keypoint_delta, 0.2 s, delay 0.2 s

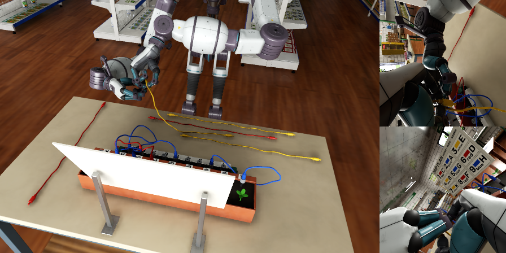R -151 629 939, 100 -1 6, 6 0 -100, 12, tips 24 35 133, 26 82 136, 9 54 93. L -148 616 921, 22 67 -71, 97 -23 8, 0, tips 23 -47 133, 28 -65 134, 9 -56 79. Base. Camera 861, 3 66 75, 100 -4 0

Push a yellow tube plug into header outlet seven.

R465506496501509496500509505t500500501i501498499m500500500 L511531428508513516508507508t502491495i501509496m500500500 B500500500
